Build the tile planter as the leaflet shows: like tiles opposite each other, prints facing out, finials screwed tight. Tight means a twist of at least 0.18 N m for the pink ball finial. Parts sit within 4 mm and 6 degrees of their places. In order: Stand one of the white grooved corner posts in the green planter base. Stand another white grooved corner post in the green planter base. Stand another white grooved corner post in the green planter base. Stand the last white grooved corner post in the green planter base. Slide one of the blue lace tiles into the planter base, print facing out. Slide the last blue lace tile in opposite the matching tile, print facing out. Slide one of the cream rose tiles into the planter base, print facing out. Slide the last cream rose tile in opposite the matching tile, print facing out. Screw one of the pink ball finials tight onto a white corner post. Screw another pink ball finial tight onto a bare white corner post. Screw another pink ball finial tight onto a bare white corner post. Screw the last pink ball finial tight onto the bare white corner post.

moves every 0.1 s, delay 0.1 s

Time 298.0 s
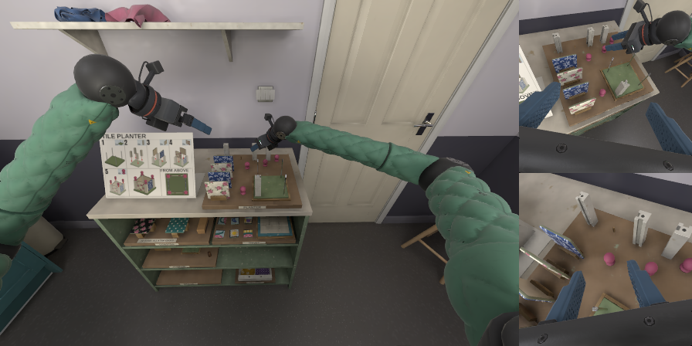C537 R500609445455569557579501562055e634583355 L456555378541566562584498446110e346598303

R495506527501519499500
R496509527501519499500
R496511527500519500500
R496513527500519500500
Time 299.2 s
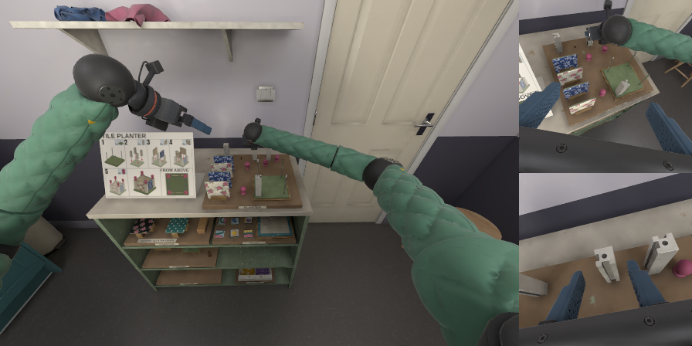C538 R496624473498569573600500502055e605591366 L456555377541566562584498446110e346597302

hold
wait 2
R501498499
R502498499
hold
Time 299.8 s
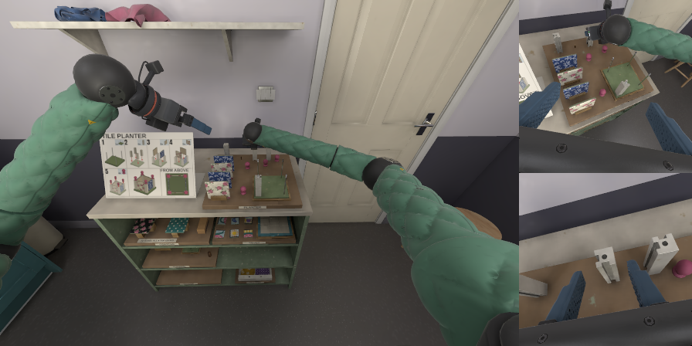C538 R497623473499569573600500502055e605591366 L456555377541566562584498446110e346597302

hold
hold
R500504505
R500510511
R500514514
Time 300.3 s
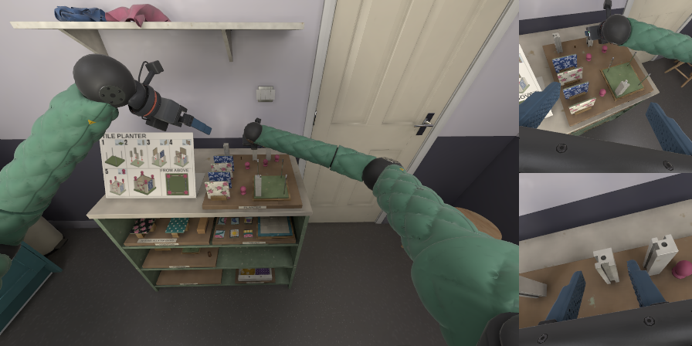C538 R497625475499569573600500502055e604592367 L456555378541566562584498446110e346597303

R500514516
R501511513
R501508508
R501503503
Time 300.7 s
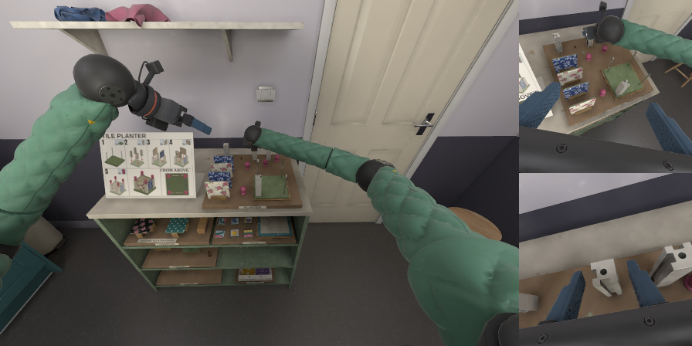C538 R497631482499569573600500502055e600594367 L456555377541566562584498446110e346597302

hold
R500498499
hold
hold
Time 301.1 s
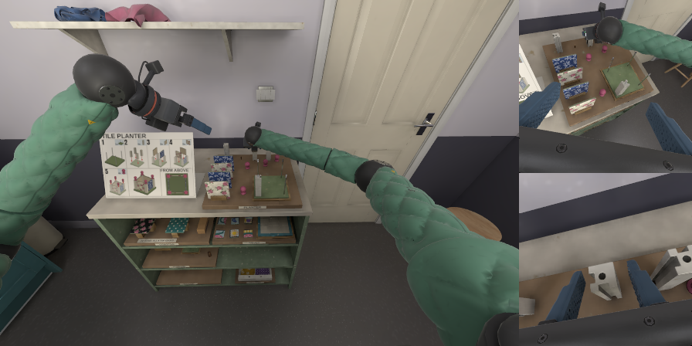C538 R496632482499569573600500502055e600594367 L456555377541566562584498446110e346597303

R501499499
R501499499500500500460
R501498499500500500460
R501498499501500500460
R501498499501500500460
